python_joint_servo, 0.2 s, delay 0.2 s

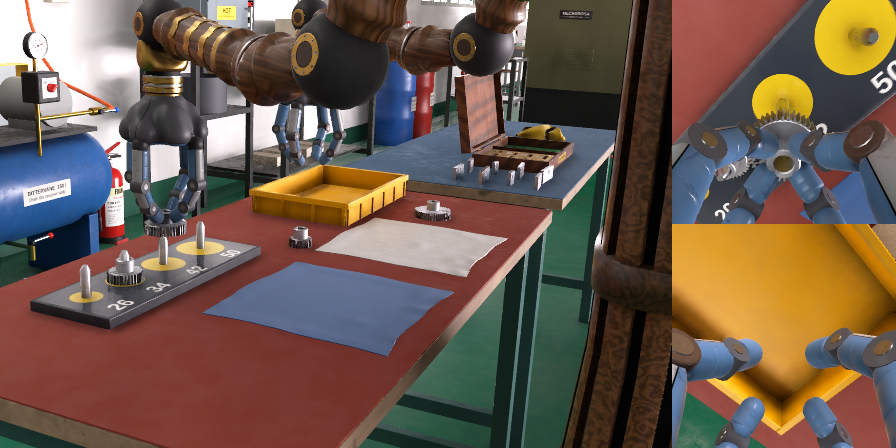R joints 33 22 -15 79 6 -100 -108, 653 -479 122, 0 0 -100, 0 100 0, 54, tips 0 -37 179, 36 0 179, 0 37 179, -37 0 179. L joints -4 20 -23 81 7 -100 116, 644 35 109, -1 1 -100, -1 -100 -1, 19, tips 0 19 177, 19 -1 178, 0 -20 178, -20 0 178. Torso joints 599. Base. Camera -106 1048 424, 40 -88 -26, -91 -42 4
right.servo_j([0.582, 0.382, -0.267, 1.377, 0.099, -1.743, -1.888])
right.gripper.move(0.054)
right.move_thumb(0.000, -0.037, 0.179)
right.move_index(0.036, 0.000, 0.179)
right.move_middle(0.000, 0.037, 0.179)
right.move_ring(-0.037, 0.000, 0.179)
left.servo_j([-0.063, 0.350, -0.399, 1.407, 0.127, -1.740, 2.024])
left.gripper.move(0.019)
left.move_thumb(0.000, 0.019, 0.177)
left.move_index(0.019, -0.001, 0.178)
left.move_middle(0.000, -0.020, 0.178)
left.move_ring(-0.020, 0.000, 0.178)
torso.move(0.599)
base.move(0.000, 0.000, 0.000)

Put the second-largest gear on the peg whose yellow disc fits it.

right.servo_j([0.583, 0.381, -0.266, 1.379, 0.100, -1.744, -1.888])
right.move_middle(0.000, 0.036, 0.179)
left.servo_j([-0.063, 0.380, -0.423, 1.371, 0.151, -1.716, 2.045])
left.gripper.move(0.004)
left.move_thumb(0.000, -0.005, 0.162)
left.move_index(-0.017, -0.001, 0.152)
left.move_middle(0.000, 0.016, 0.153)
left.move_ring(0.017, -0.001, 0.152)
